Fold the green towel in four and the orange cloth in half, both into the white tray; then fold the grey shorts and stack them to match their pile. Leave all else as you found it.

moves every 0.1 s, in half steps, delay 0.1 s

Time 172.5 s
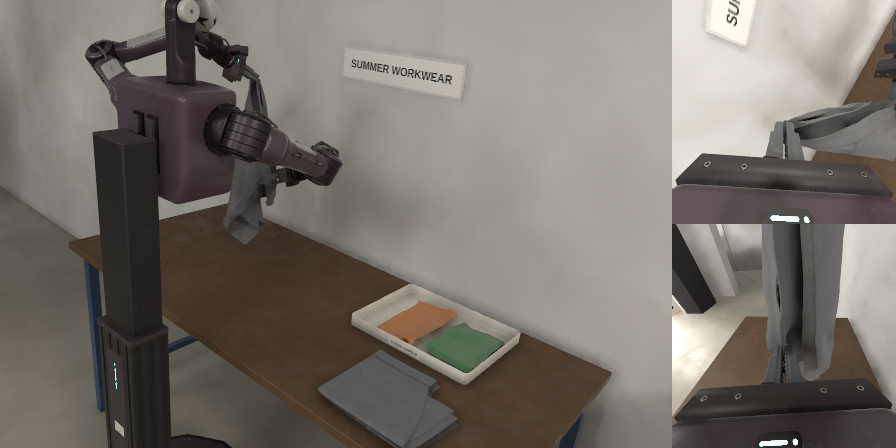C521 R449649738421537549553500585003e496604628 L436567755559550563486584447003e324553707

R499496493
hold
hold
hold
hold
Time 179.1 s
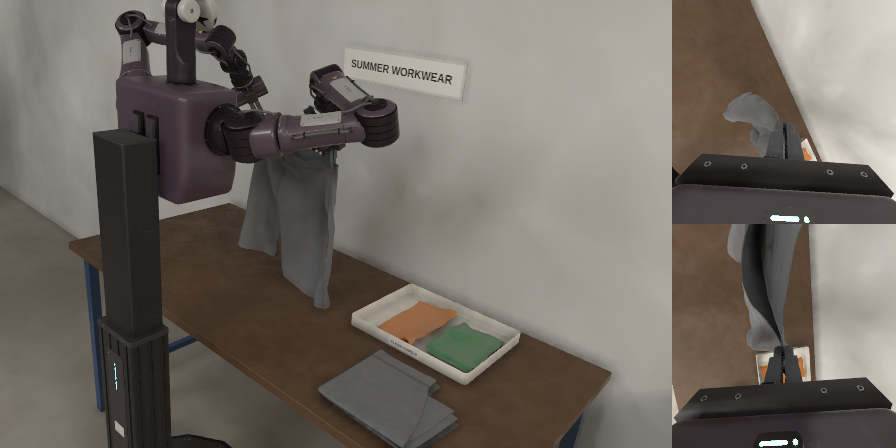C521 R504613663510591541563462568003e525559568 L445593719536584540585453522003e348531707

R508470477495506487500e488462497 L501512483486474491500e519496502
R508470477497506488500e488464497 L501510483485476493500e517488497
R508470477497506488500e488464497 L501508483485476493500e515482491
R508470477496506489500e484460497 L500508480486474491500e514488493
R507470479496504489500e482458496 L502508481486476491500e513498500
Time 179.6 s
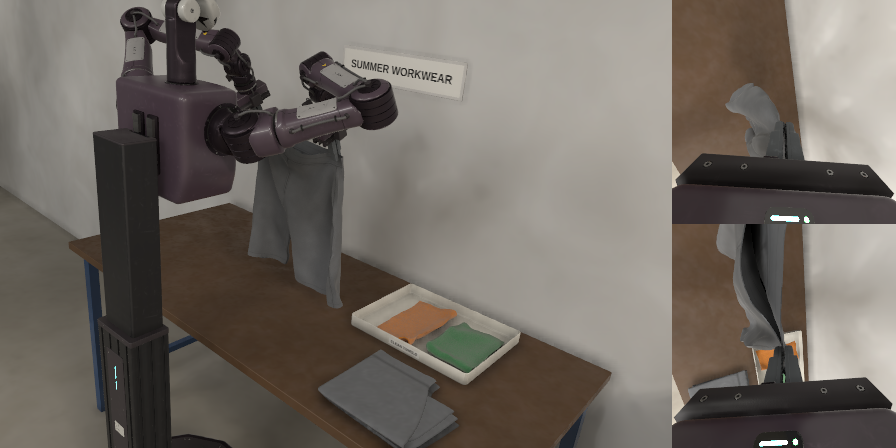C521 R507605657523590537562457566003e522549566 L446597715532587537573452549003e352528706

R504472482496504489500e481460498 L500508485485478493500e514500504
R501478487497504492500e485466500 L501508489489482495500
R500484491498502495500e487476500 L500504491493488497500
R500490496 L498502495496494498500
R499494497501502498500
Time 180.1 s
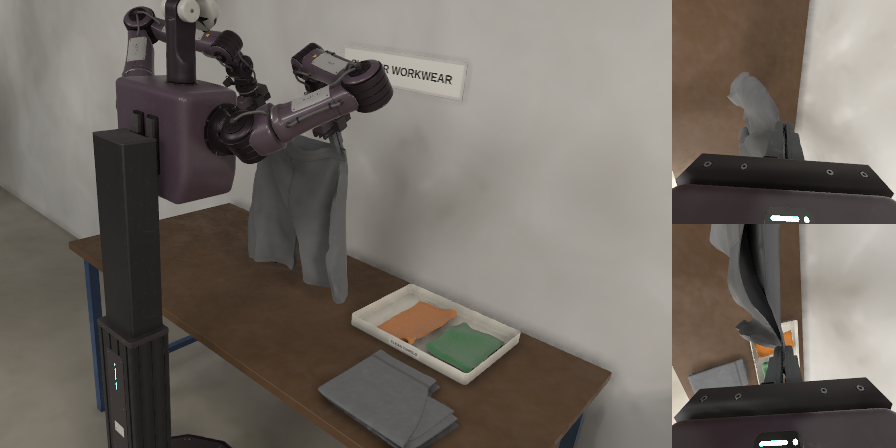C521 R509599654531589533561455566003e517539564 L447599712531589533561455565003e354528706

hold
hold
hold
hold
R496498500
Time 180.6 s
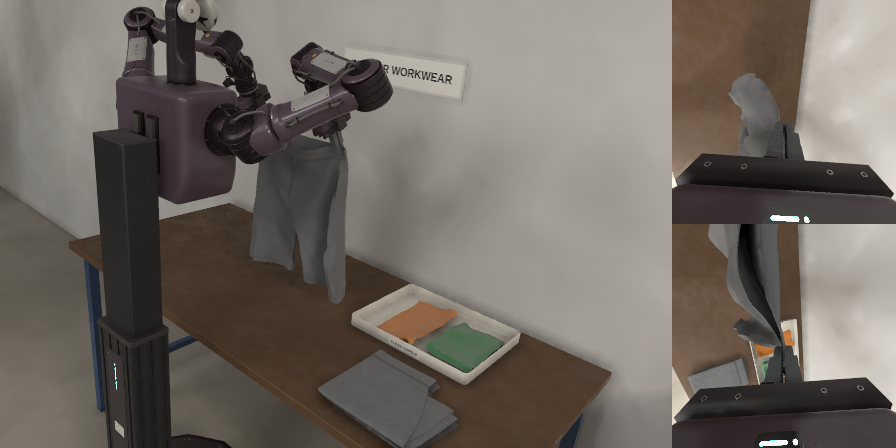C521 R509599654531589533561455565003e517539564 L447599712531589533561455565003e354528706

hold
hold
R498500499
hold
hold
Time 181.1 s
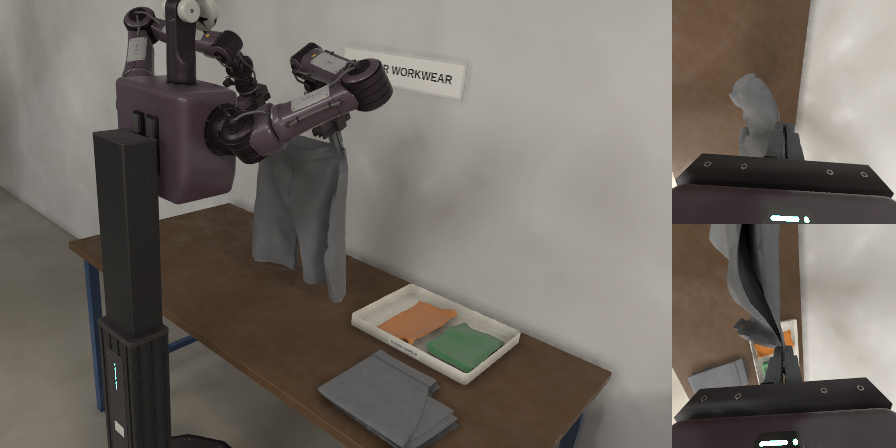C521 R509600654531589533561455565003e517539565 L447599712531589533561455565003e354528706

hold
hold
hold
hold
hold
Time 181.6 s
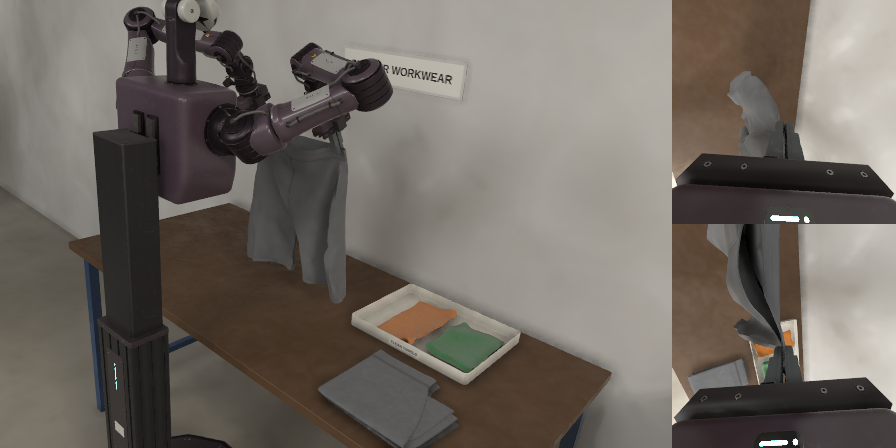C521 R509600654531589533561455565003e517539565 L447599712531589533561455565003e354528706

hold
hold
hold
hold
hold
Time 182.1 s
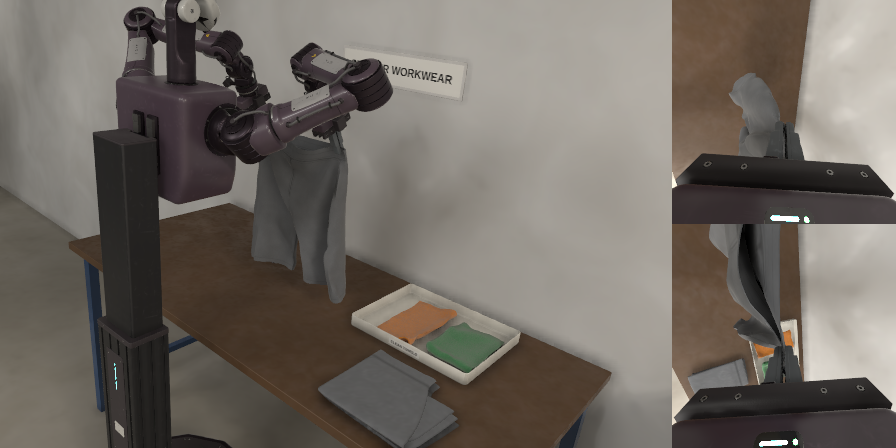C521 R509600654531589533561455565003e517539565 L447599712531589533561455565003e354528706

hold
hold
hold
hold
hold
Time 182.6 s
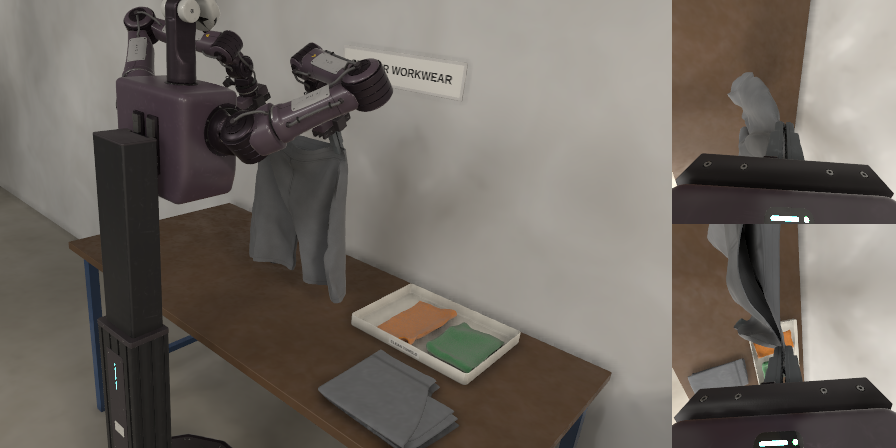C521 R509600654531589533561455565003e517539565 L447599712531589533561455565003e354528706

hold
hold
hold
hold
hold
hold
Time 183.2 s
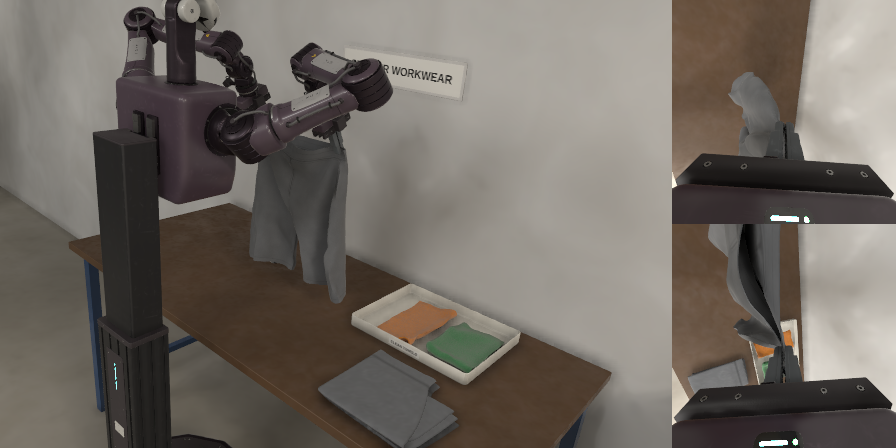C521 R509600654531589533561455565003e517539565 L447599712531589533561455565003e354528706

hold
hold
hold
hold
hold
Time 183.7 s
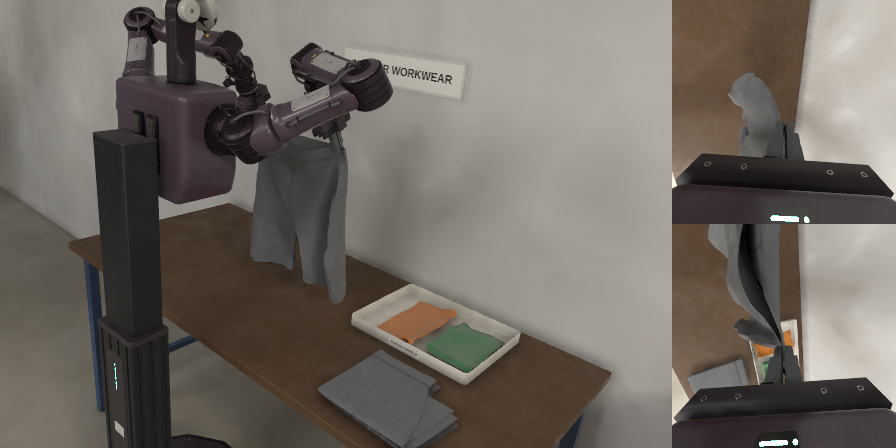C521 R509600654531589533561455565003e517539565 L447599712531589533561455565003e354528706

hold
hold
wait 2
B499501500
B495503500
B487507500
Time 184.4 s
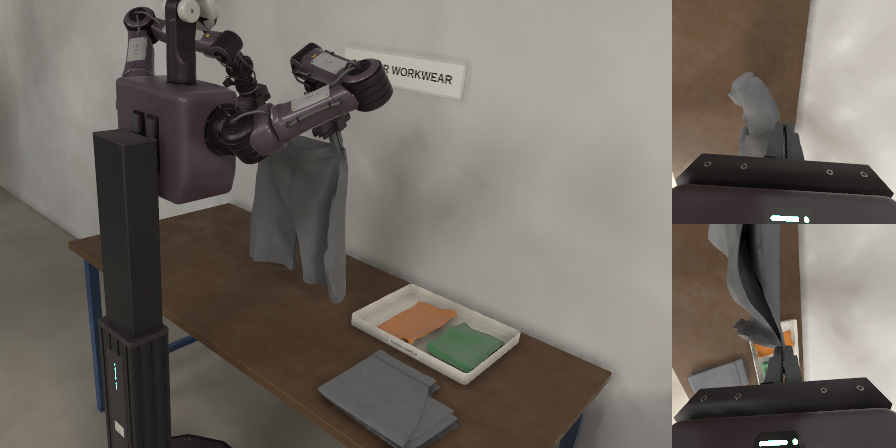C521 R509600654531589533561455565003e516539565 L447599712531589533561455565003e353528706

B479512499
B472517499
B466520499
R487494499 B460524499
L496498500 B455527498
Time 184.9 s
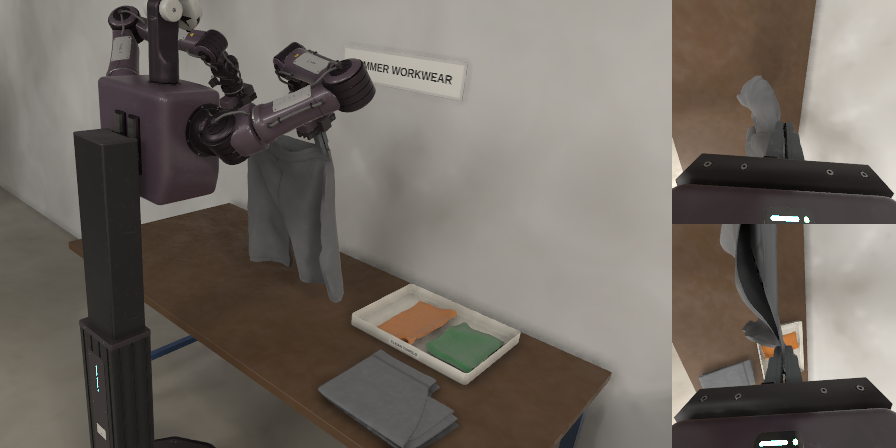C521 R496600649531589533561455565003e503539560 L434599707531589533561455565003e340528702

B451530498
B448531498
B445533498
B442534498
B441535498
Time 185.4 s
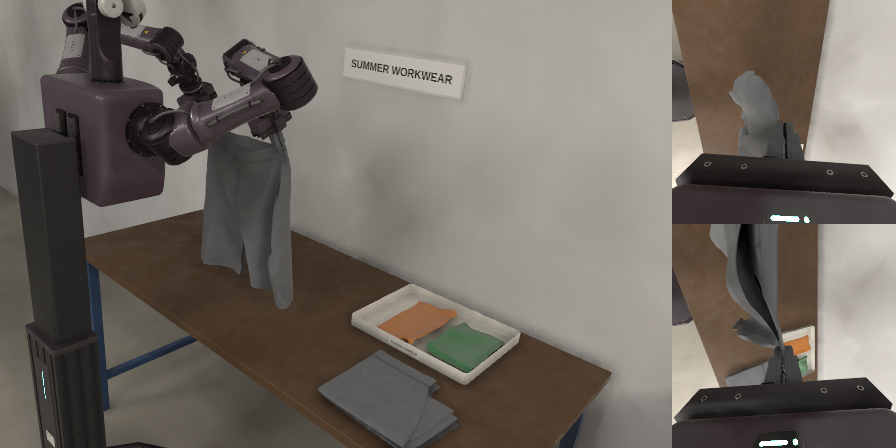C521 R462600638531589533562455564003e465539547 L401599696531589533562455564003e304527690

B441535498
B442535498
B443534498
B446532498
B450530498
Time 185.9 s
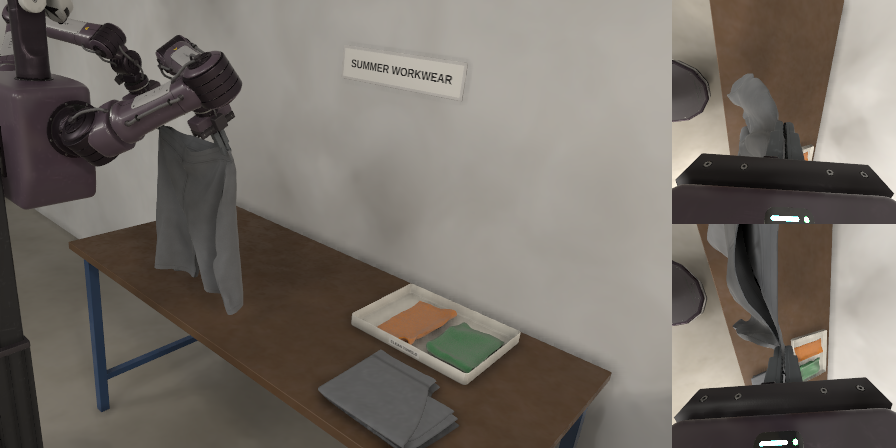C521 R429599626532589533562454564003e436539537 L368599685531589533562455564003e276528681

B455528498
B460524498
B465521498
B471517499
B478513499
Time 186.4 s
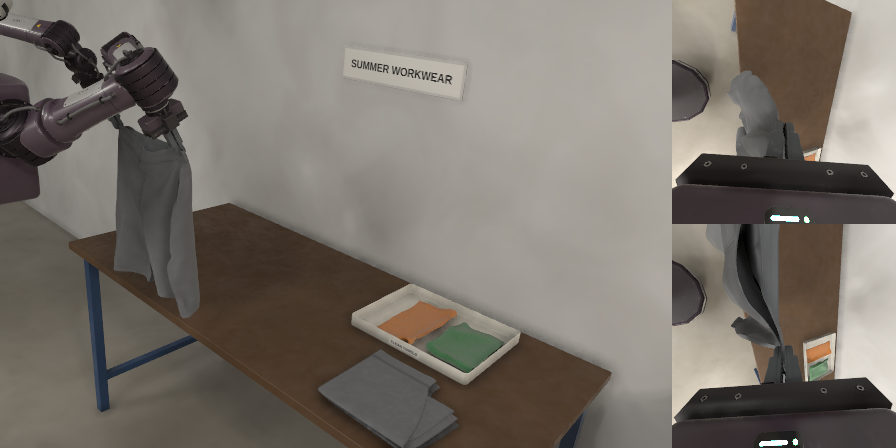C521 R402599618532589532563454563003e409539528 L341599677532589533563455563003e250528673

B485508500
B493504500
hold
hold
hold
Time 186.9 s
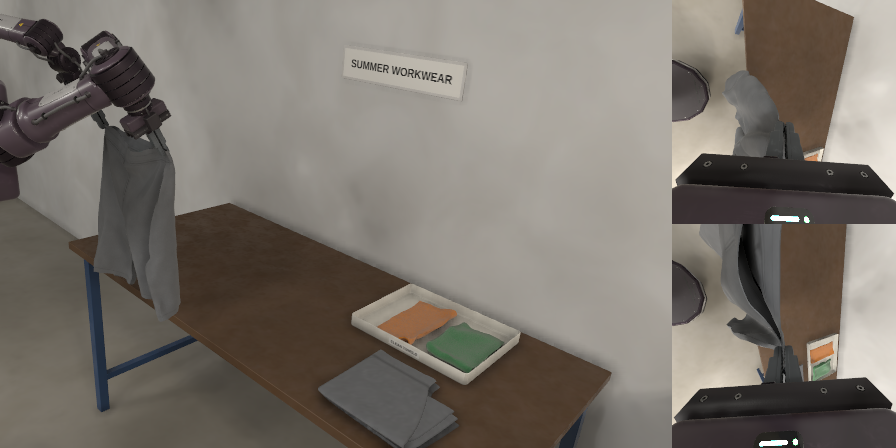C521 R394599615532589532563454563003e401539526 L334599675532589532563455563003e242528671

hold
hold
hold
hold
hold
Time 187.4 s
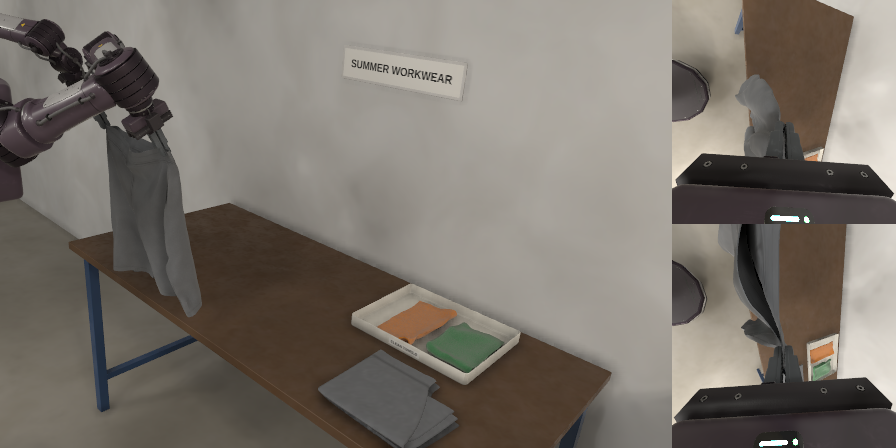C521 R394599615532589532563454563003e401539526 L334599674532589533563454563003e242528671

hold
L500498500
hold
L495496496
hold
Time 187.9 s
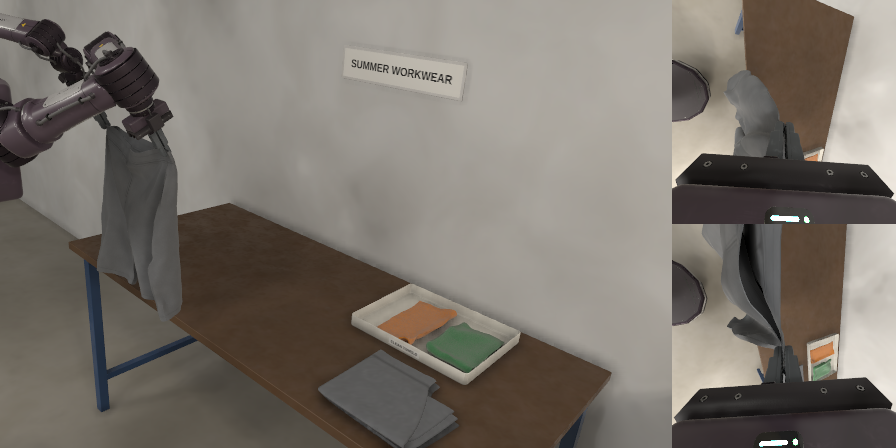C521 R395600615532589532563455563003e401539526 L335599675532589532563455563003e242527671

hold
hold
hold
hold
hold
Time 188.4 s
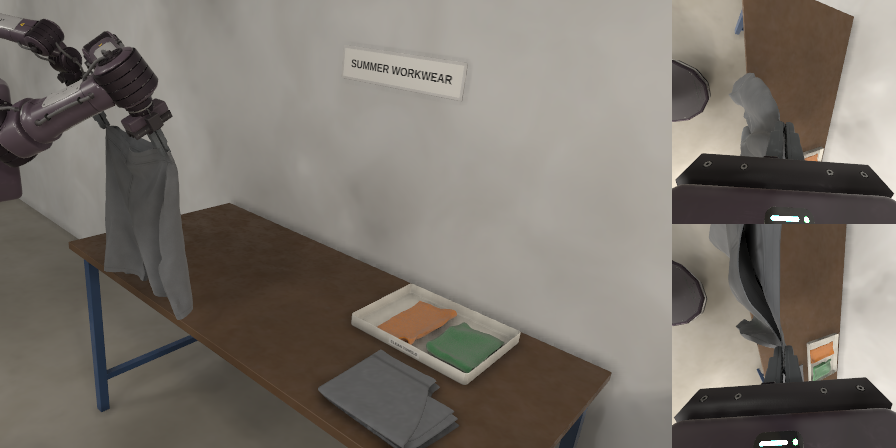C521 R395599615532589532563455563003e401539526 L334599674532589533563455563003e242527671

hold
hold
hold
hold
hold
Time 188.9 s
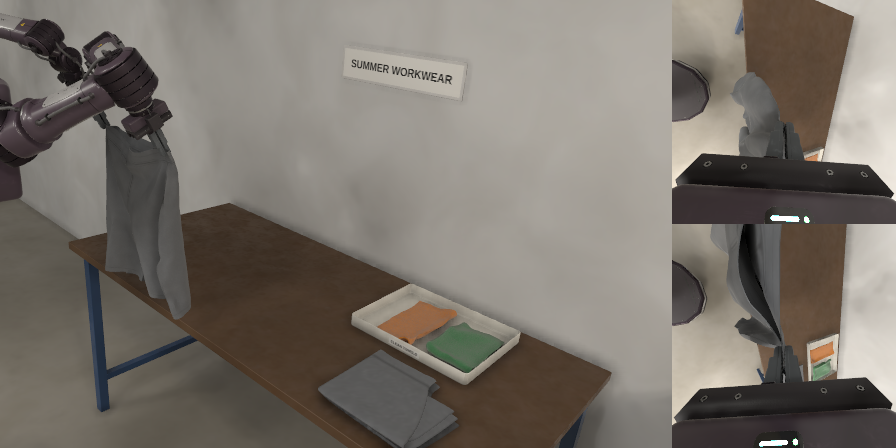C521 R395599615532589532563455563003e401539526 L334599674532589533563455563003e242527671

hold
hold
hold
hold
hold
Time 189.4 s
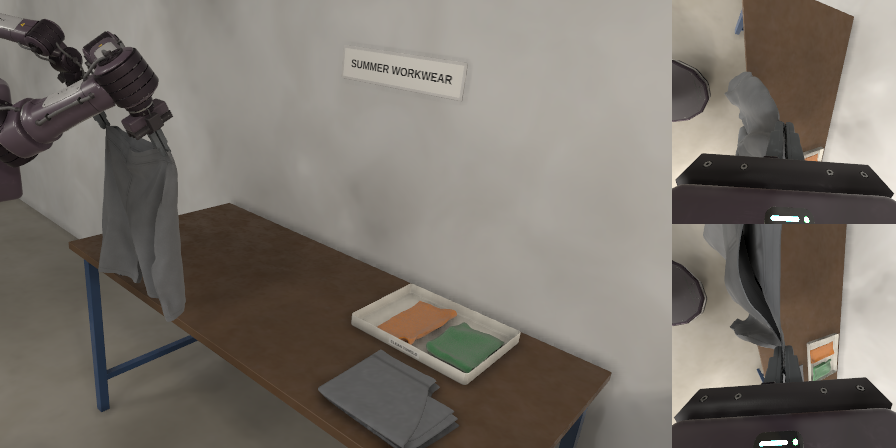C521 R395599615532589532563455563003e401539526 L334599674532589533563455563003e242527671

hold
hold
hold
hold
hold
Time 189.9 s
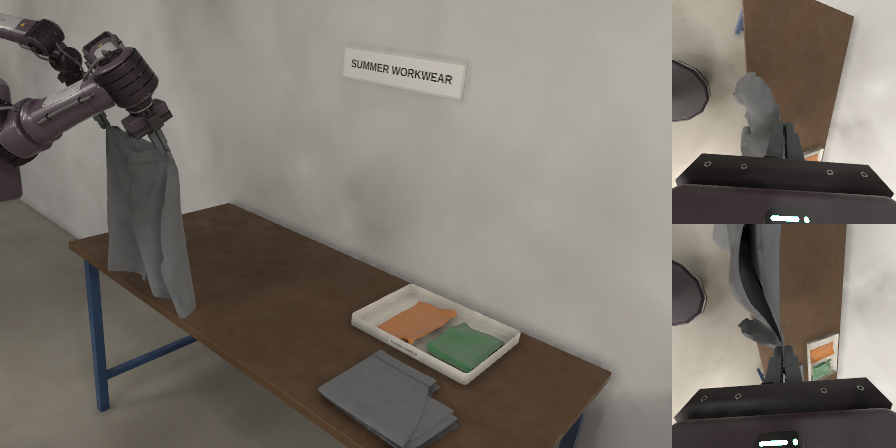C521 R395599615532589532563455563003e401539526 L334599674532589533563455563003e242527671

hold
hold
hold
hold
hold
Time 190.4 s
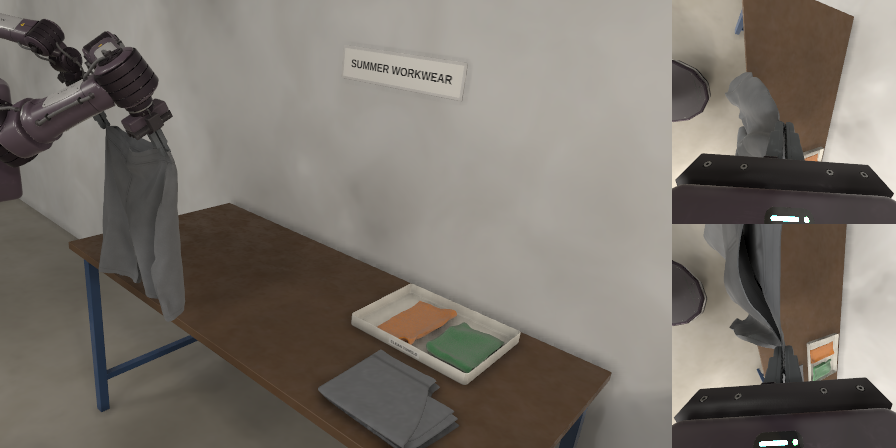C521 R395599615532589532563455563003e401539526 L334599674532589533563455563003e242527671

hold
hold
hold
hold
R497502497 L496502498
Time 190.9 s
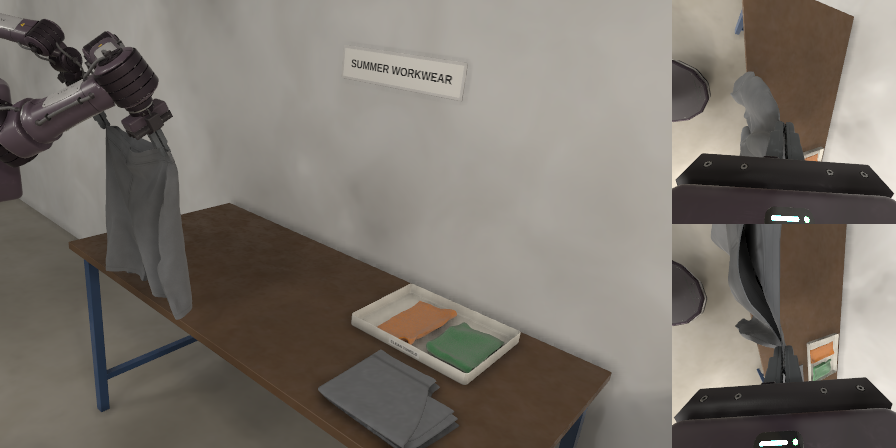C521 R395599615532589532563455563003e401539526 L334599674532589533563455563003e242527671

R497510497e501512503 L496510498e504512502
R496518498e500522504 L497520497e504522500
R498526499e500532504 L499528497e503532499
R498534499e501538503 L498534499e502538501
R498544499e501542503 L498542499e503542503
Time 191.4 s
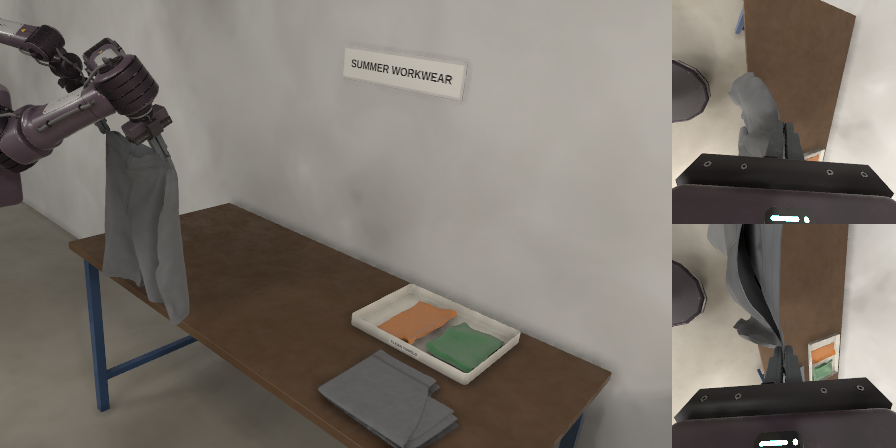C521 R395605615532589532563455563003e401546526 L334605674532589532563455563003e242534671

R497550497e503544503 L496550498e505544504
R497544497e503544503 L496546498e505542504
R496536498e501540503 L497538497e504540502
R496536498e499538502 L497536497e502540501
R497538497e501540503 L496538498e504540502
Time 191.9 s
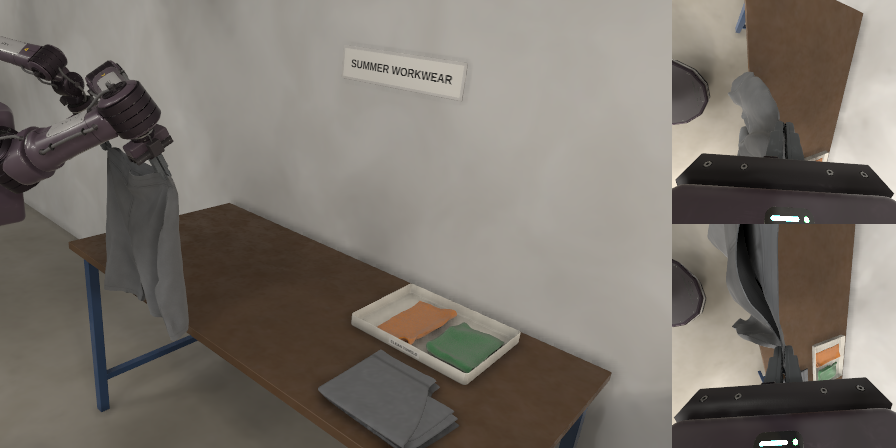C521 R395618615532589532563455563003e401557526 L334618674532589532563455563003e242546672

R499536497e501540503 L498534499e504538502
R498534499e501538503 L498534499e503538499
R498532499e498538504 L498534499e503538499
R496536498e501540503 L497538497e504540502
R496538498e501540503 L497538497e504540502
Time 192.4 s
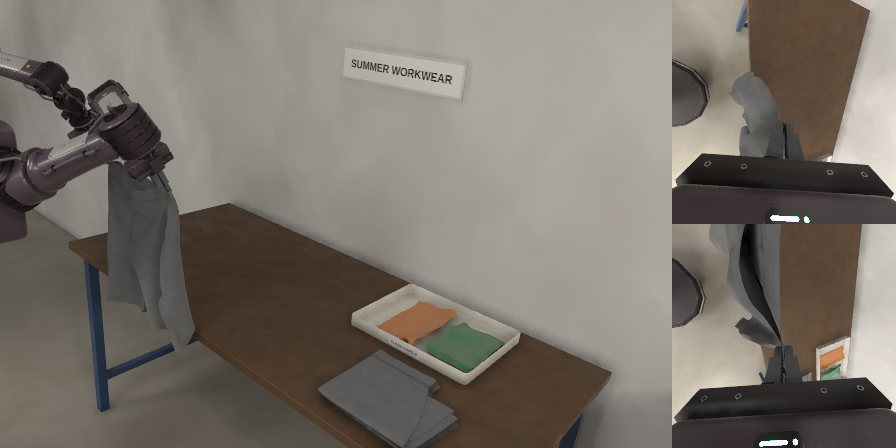C521 R395627615532589532563455563003e401566526 L334627675532589533563455563003e242554671

R497540497e501540503 L496538498e504542502
R499536497e501540503 L498536499e502540501
R498534499e499538502 L498534499e503538499
R498536499e501540503 L496536498e503540499
R496538498e501542503 L496538498e504542502
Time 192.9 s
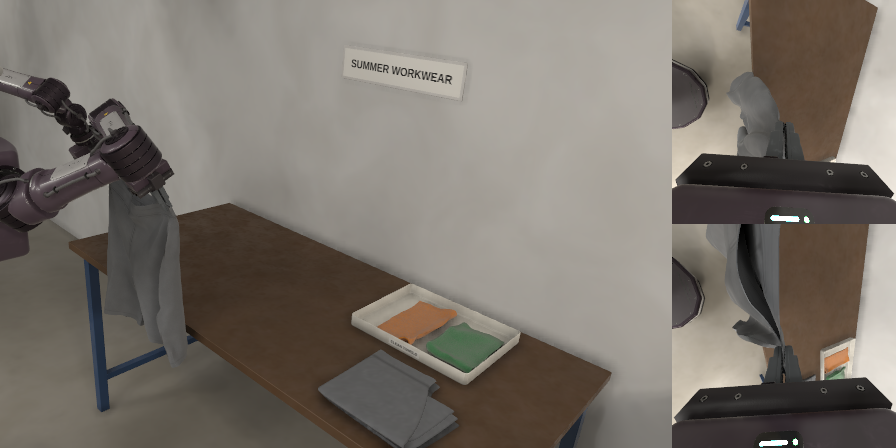C521 R395639615532589532563455563003e401577526 L334638675532589533563455563003e242565671

R497538497e501542503 L499540497e504542502
R499540497e501542503 L499540497e504542502
R498536499e499540502 L496538498e502540501
R498538499e501540503 L496538498e502540501
R496536498e501538503 L498536499e502540501
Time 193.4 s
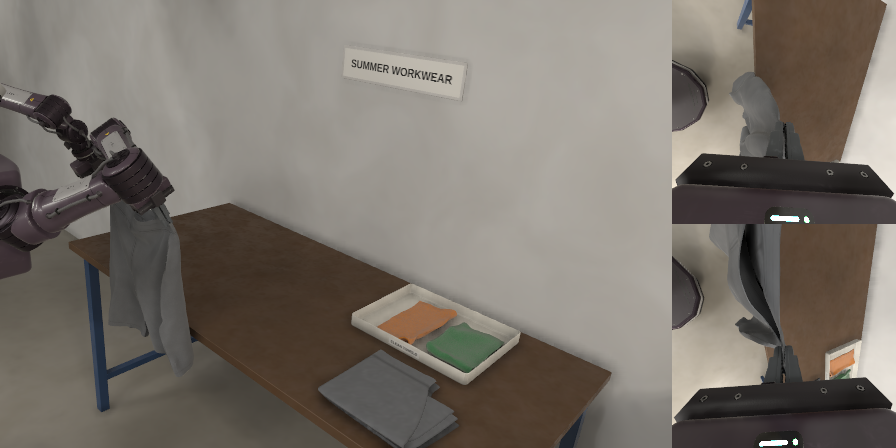C521 R395650615532589532563455563003e401588526 L334649674532589533563455563003e242577672

R497536497e499540502 L498536499e504540502
R499534497e499540502 L497536497e503540499
R498530499e499538502 L497530497e501538498
R498522499e499532502 L498522499e501532498
R496512498e499518502 L498512499e503520499
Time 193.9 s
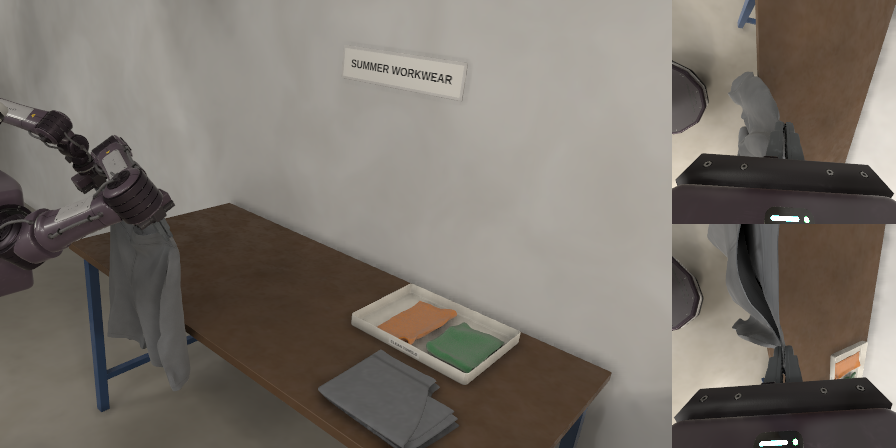C521 R395660615532589532563455563003e401599526 L334660674532589532563455563003e242588671

R497504497
hold
hold
R498500499
hold
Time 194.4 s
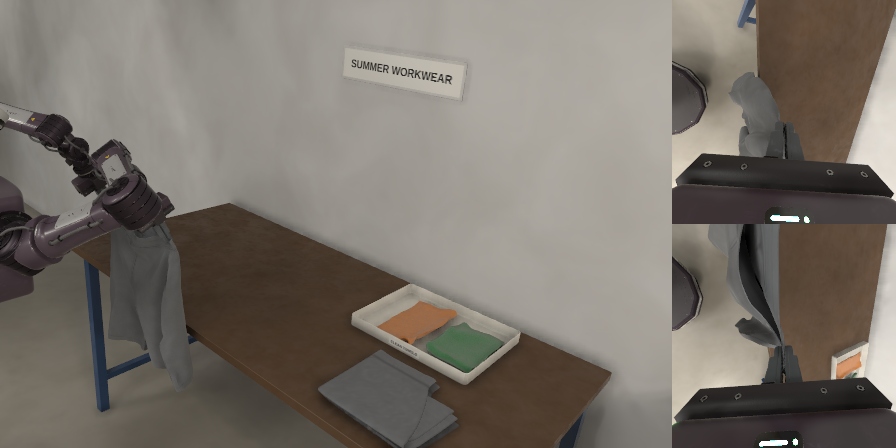C521 R394662615532589532563455563003e401601526 L334661674532589533563455563003e242590671

hold
hold
R496512498500500500500e499496502 L496514500
R498530499497498501500e497492503 L493532501497498501500
R499546502497498503500e497496505 L492548503496498505500
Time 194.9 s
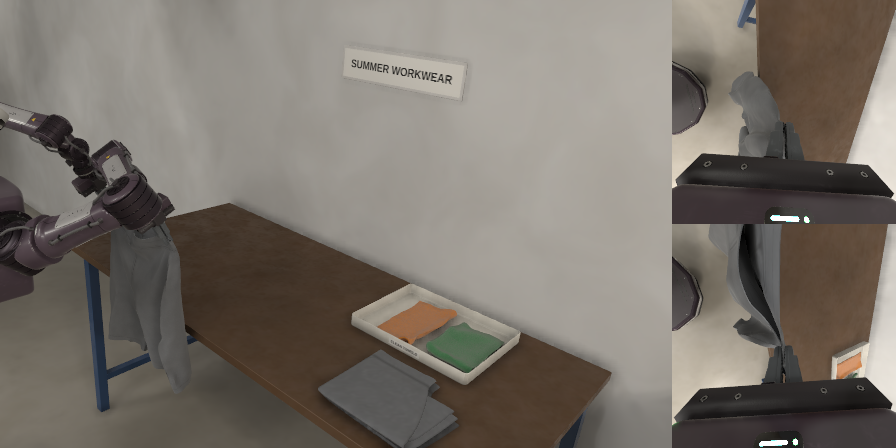C521 R394663615532589532563455563003e400601526 L334663675532589533563455563003e242590671

R500558504496498505500e505506513 L493560506495498506500
R503566508495498506500 L493568506493498506500
R507572510494498508500 L493574506493496506500
R508574510491498509500 L497576505490496507500
R510572511489498510500 L506574507489498510500e541522517
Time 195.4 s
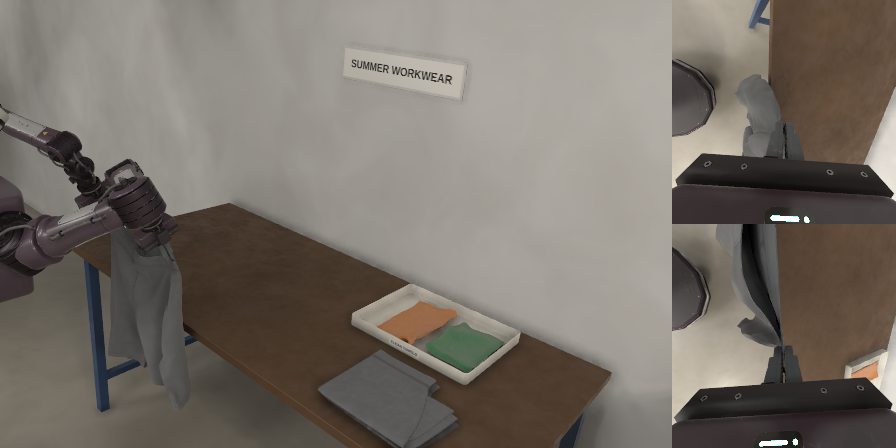C521 R396680617526592528564462567003e402603530 L333680676526592528563462567003e246596676

R515568516488498512500 L513570515488500512500e549520514
R519566520488500512500 L518566519485500513500e553524514
R520564523487500514500 L521564525485500513500e558528513
R522564523485500513500 L524562529487500514500
R524562524485500513500 L525562527485500513500e560548512
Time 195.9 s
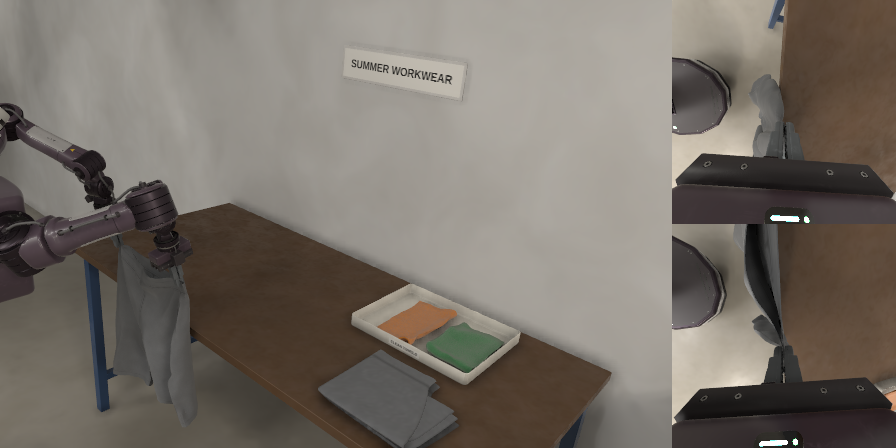C521 R401700622515598516567478571003e405610542 L337700681515598516567478571003e259603680

R524560524484500515500e496526571 L523562526483500514500e561556511
R524556529483500517500e491526577 L524558529483500517500
R528554530483500517500e485532585 L528554530483500517500
R532554530482500516500 L531552532483500517500e583560488
R533550533482500516500 L532550535482500516500e592570477
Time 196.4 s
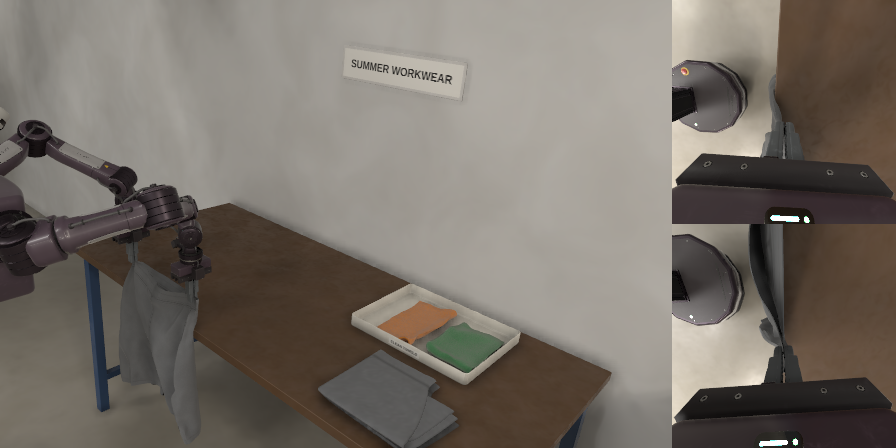C521 R408717630500600500568500573003e404617562 L345717689499600500568500573003e277615681

R532540535484502515500 L528544535482500516500
R530534531485502513500 L526534534485498513500
R525520523489500510500 L521520525491498509500
R517510517493500506500 L513512519495500506500
R512506512497500503500 L508506512496500505500e565574435
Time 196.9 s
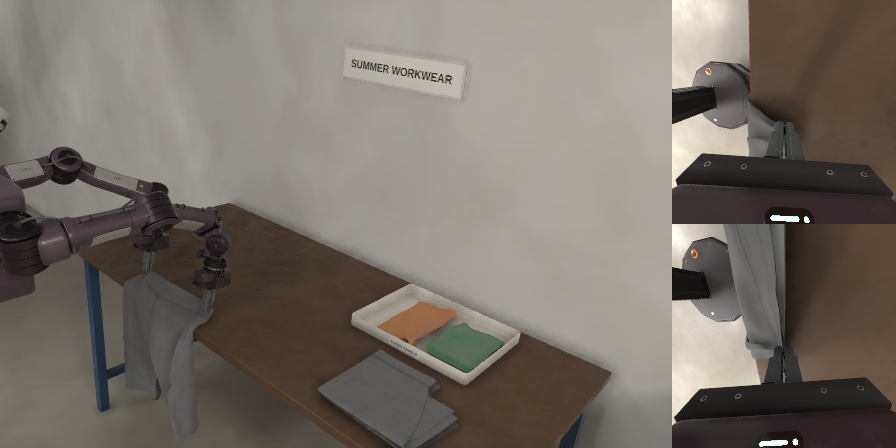C521 R416729639485598484566522571003e392631587 L353729698486598484567522571003e302632671

R506502507 L505502503e545562450
Le520530476
hold
hold
hold
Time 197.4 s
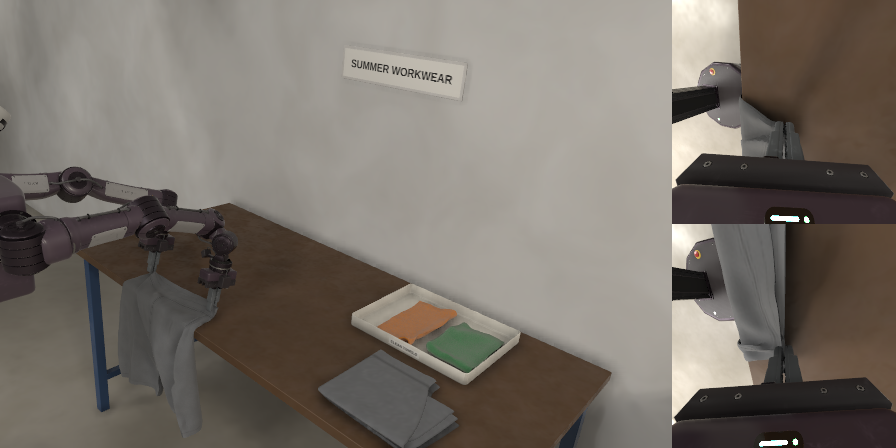C521 R418729642484597483566524571003e385636594 L355730700483597482566525571003e311642662

hold
R497500492
R496500489
hold
R496498494
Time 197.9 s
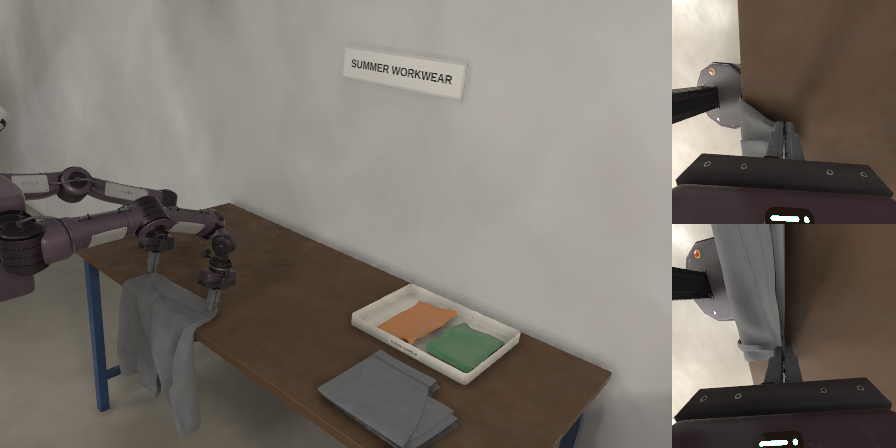C521 R418730641484597483566524571003e386636593 L355730700483597482566525571003e310642662

hold
hold
hold
hold
hold
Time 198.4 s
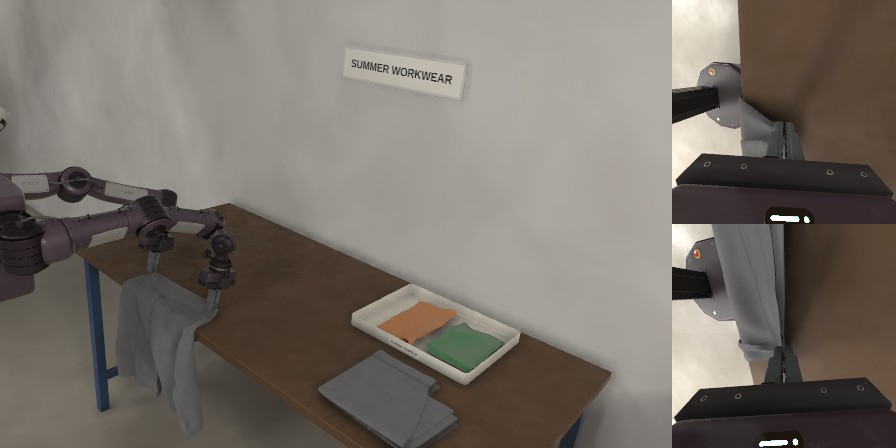C521 R419730641484597483566524571003e386636593 L355730700483597482566524571003e310642662

hold
hold
hold
hold
hold
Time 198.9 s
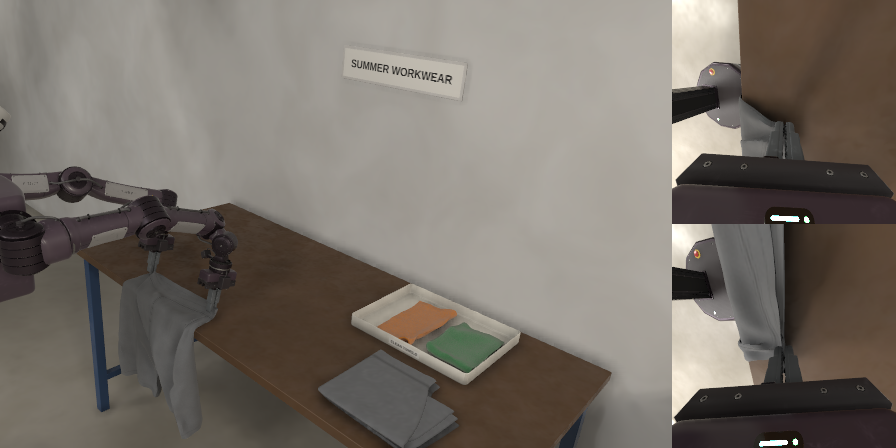C521 R418730641484597483566524571003e386636593 L355730700483597482566524571003e310642662

B503500500
B507500500
B512500500
B516500500
B520500500
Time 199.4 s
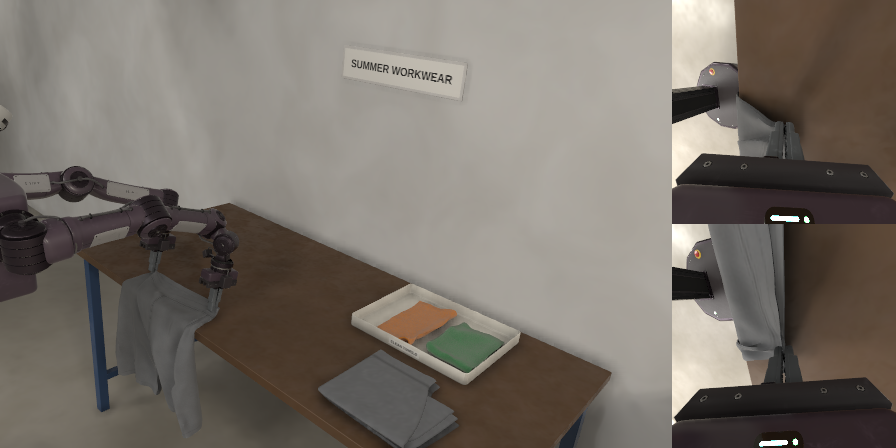C521 R420730643484597483566524571003e388636595 L357730702484597482566524571003e312642664

B523500500
B526500500
B529500501
B533500501
B536500500
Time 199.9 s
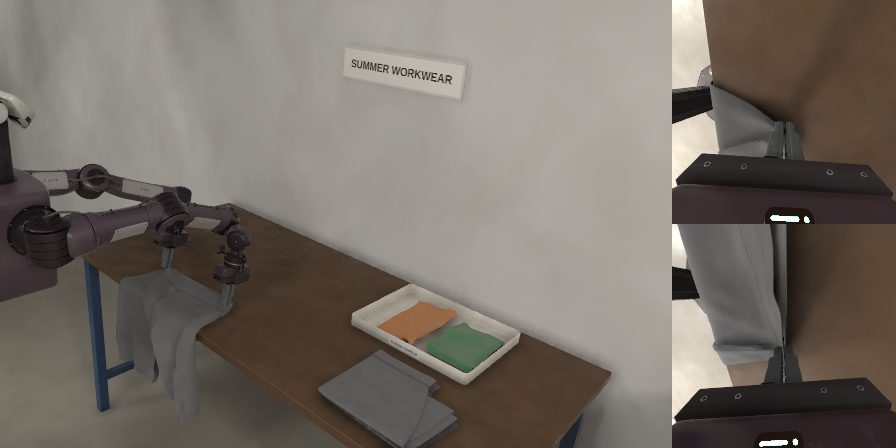C521 R429730653484597483566524571003e397636605 L366730712483597482566524571003e321642674

L496498498 B538500500
B540500500
B542500500
B543500500
B545500500
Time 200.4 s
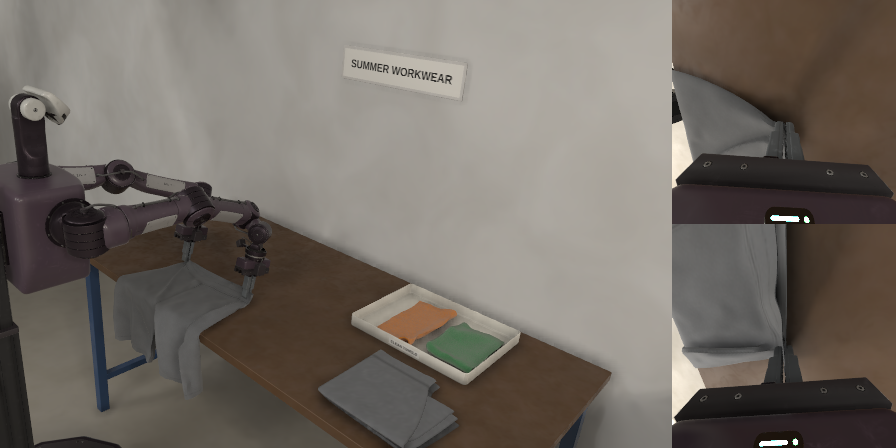C521 R445730671484597483566524571003e415636625 L382730730484597482566524571003e339641693

B546500500
B546500501
B545500501
B545500500
B545500500
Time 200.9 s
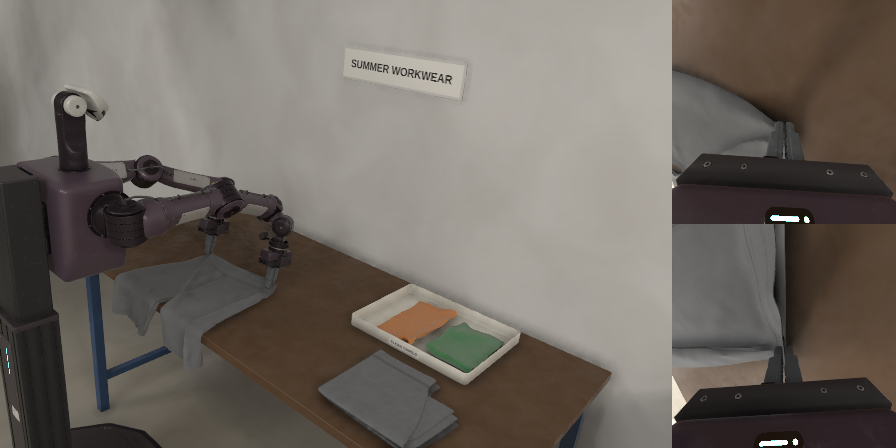C521 R461730688484597482566524571003e429636640 L397730747483597482566524571003e353641708

B544500500
B542500500
B540500500
B538500501
B536500501
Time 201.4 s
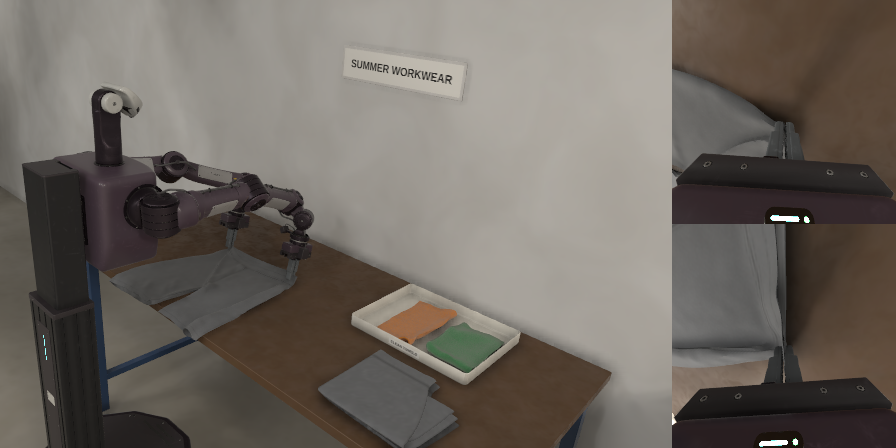C521 R477730706484597483566524571003e445636657 L414730765483597482566524571003e369641726

B533500500
B530500500
B527500500
B523500500
B519500500
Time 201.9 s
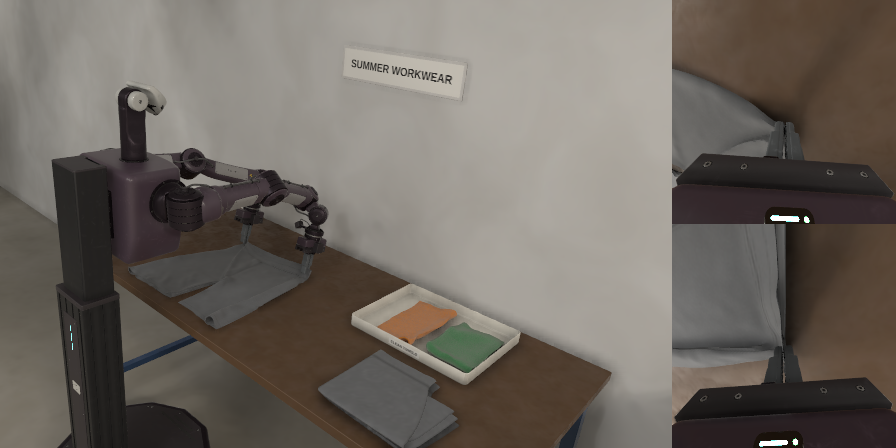C521 R490730720484597483566524571003e459636672 L426730779483597482566524571003e382641741

B516500500
B512500500
L492498494 B508500500
hold
hold
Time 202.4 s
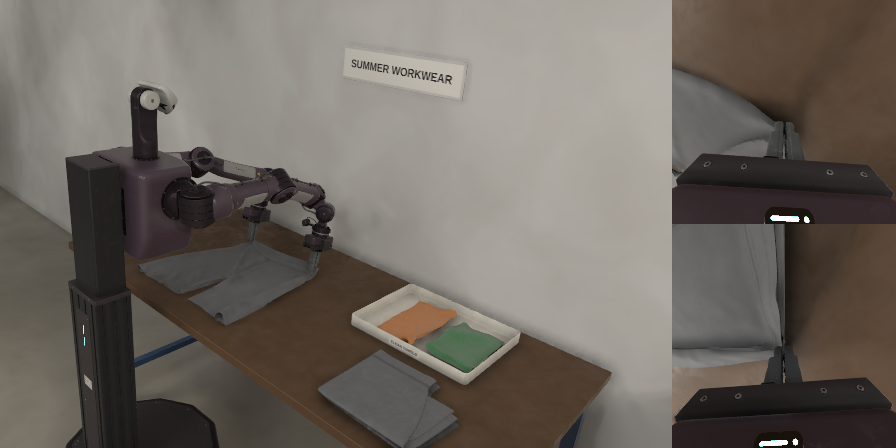C521 R495730725484597483566524571003e463636676 L431730784483597482566524571003e386641745

hold
hold
hold
R497498497 L495498496
R495498496500500500521 L494498495500500500521
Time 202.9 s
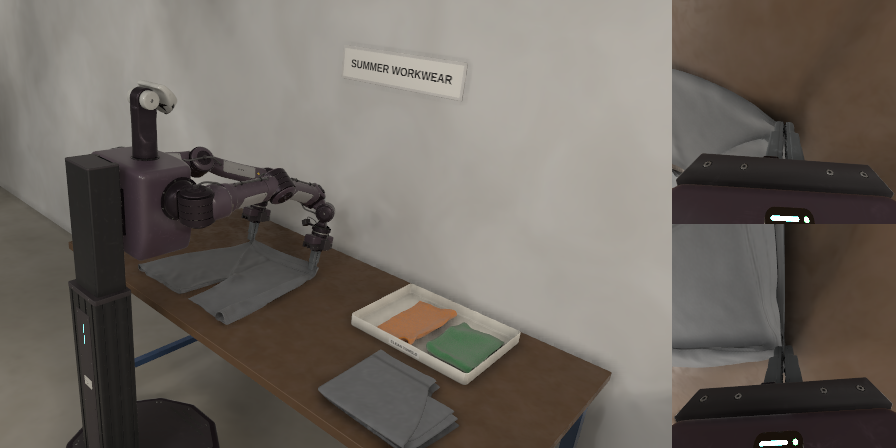C521 R495730725484597483566524571003e462636677 L431730784484597482566524571003e386641745

hold
R496496494500502500500 L493498492
R499494497501502498500 L495494496503500497500
R502490501504500495500 L498490504507502494500
R503484503508500493500 L499486506507500494500
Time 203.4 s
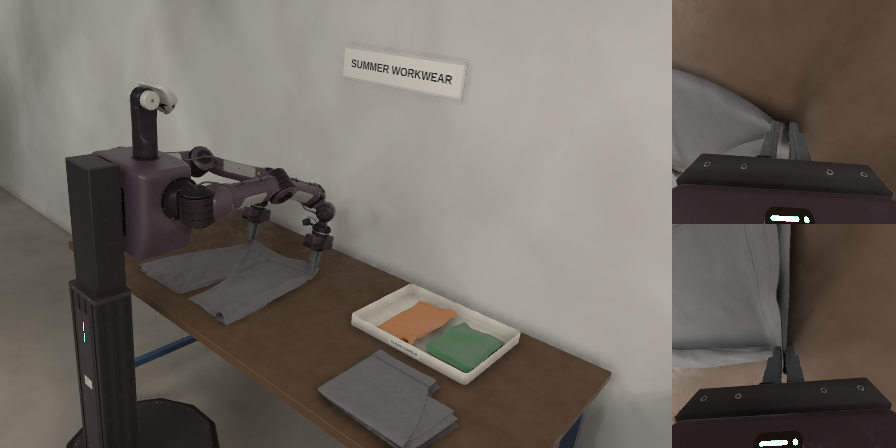C521 R495729725485597483566523571020e463635676 L431729784485597484566522571024e385640747

R505480504510500492500 L502480505508500493500e478474523
R506474505510500492500 L505472504511500490500e464468534
R506468505510500492500 L505466504511500490500e468474527
R503478503507500494500 L501476503505500494500
R498492499
